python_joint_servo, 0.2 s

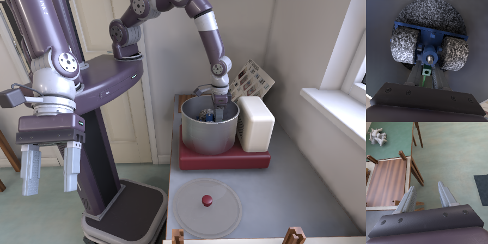R joints 36 -19 59 115 -128 25 -29, 311 -463 349, 31 -63 -71, -90 -44 0, 56. L joints -7 51 12 91 -1 24 28, 488 134 172, 2 0 -100, -34 94 0, 30. Torso joints 774. Base. Camera 613 -611 628, -30 79 -53, 94 34 -2
right.servo_j([0.631, -0.332, 1.031, 2.001, -2.232, 0.433, -0.503])
right.gripper.move(0.056)
left.servo_j([-0.130, 0.896, 0.218, 1.596, -0.015, 0.413, 0.491])
left.gripper.move(0.030)
torso.move(0.774)
base.move(0.000, 0.000, 0.000)

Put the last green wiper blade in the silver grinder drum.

right.servo_j([0.633, -0.335, 1.032, 2.002, -2.235, 0.432, -0.501])
left.servo_j([-0.130, 0.809, 0.203, 1.643, -0.014, 0.468, 0.489])
